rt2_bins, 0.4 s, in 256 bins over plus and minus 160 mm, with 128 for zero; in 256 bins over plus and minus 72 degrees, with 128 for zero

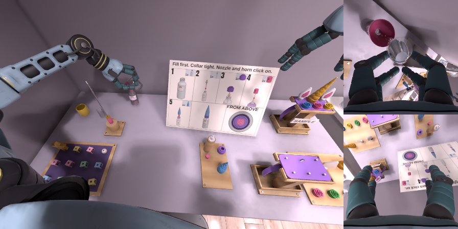R 527 -233 363, 0 0 -100, 0 100 0, 112, tips 19 -66 131, 19 66 131, -19 66 131, -19 -66 131. L 534 325 171, 33 -51 -79, 57 -56 60, 38, tips 19 26 131, 19 -29 131, -19 -10 127, -19 10 127. Base. Head 17 52. Camera 126 23 559, 59 18 -79, 29 -96 0

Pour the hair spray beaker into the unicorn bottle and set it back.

0 128 128 128 128 128 128 0 128 128 128 128 128 128 128 128 128 128 128 128 129 130 130 116 131 128 201 128 128 128 128 128 128 128 128 128 128 128 128 128 128 128 128 128
